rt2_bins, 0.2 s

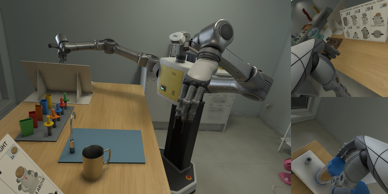R 657 -697 176, 1 1 -100, -26 -97 -1, 48, tips 13 19 134, 27 83 135, 7 84 135, -11 45 61. L 610 570 366, 0 0 -100, -91 -42 0, 104, tips 9 10 133, 25 -112 135, 6 -113 135, -11 -113 131. Base. Camera 1035 898 601, -57 -72 -39, -81 58 10

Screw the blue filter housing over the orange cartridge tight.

0 129 127 128 127 129 78 172 128 128 128 128 128 128 128 128 128 128 128 128 128 128 128 128 128 128 0 128 128 128 128 128 128 128 128 128 128 128 128 128 128 128
